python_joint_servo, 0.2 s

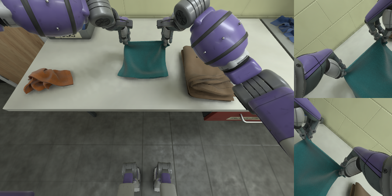R joints 82 24 -45 93 29 -79 34, 637 -81 910, 9 2 -100, 98 17 10, 0, tips 15 39 126, 22 52 126, 5 51 125, -13 47 122. L joints 124 35 -107 93 53 -51 66, 638 95 910, 10 -2 -100, -98 18 -10, 0, tips 15 -45 124, 23 -53 127, 4 -42 123, -13 -47 122. Torso joints 392. Base. Head 0 62. Camera 163 0 1252, 47 0 -88, 0 -100 0
right.servo_j([1.425, 0.415, -0.787, 1.623, 0.511, -1.386, 0.596])
right.gripper.move(0.000)
right.move_thumb(0.015, 0.039, 0.126)
right.move_index(0.022, 0.052, 0.126)
right.move_middle(0.005, 0.051, 0.125)
right.move_ring(-0.013, 0.047, 0.122)
left.servo_j([2.160, 0.616, -1.871, 1.628, 0.928, -0.882, 1.149])
left.gripper.move(0.000)
left.move_thumb(0.015, -0.045, 0.124)
left.move_index(0.023, -0.053, 0.127)
left.move_middle(0.004, -0.042, 0.123)
left.move_ring(-0.013, -0.047, 0.122)
torso.move(0.392)
base.move(0.000, 0.000, 0.000)
head.move(0.002, 1.083)

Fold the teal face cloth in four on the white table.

right.servo_j([1.459, 0.366, -0.796, 1.461, 0.535, -1.340, 0.536])
right.move_thumb(0.020, 0.083, 0.101)
right.move_index(0.018, 0.024, 0.112)
right.move_middle(0.005, 0.038, 0.119)
left.servo_j([2.126, 0.548, -1.871, 1.460, 1.045, -0.837, 1.018])
left.move_thumb(0.021, -0.082, 0.100)
left.move_index(0.017, -0.024, 0.111)
left.move_middle(0.005, -0.036, 0.119)
